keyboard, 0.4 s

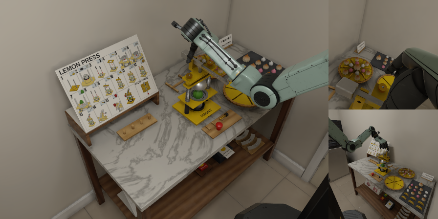R 150 776 1121, -11 96 26, 75 -9 65, 77, tips 20 -10 148, 20 121 150, 8 52 90, -13 48 79. Base. Camera 1116, -1 71 70, 100 1 0

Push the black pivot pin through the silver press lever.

> d39 f14 s40 k1 q10 l2 x24 thumb 0 12 -1 index 0 -13 0
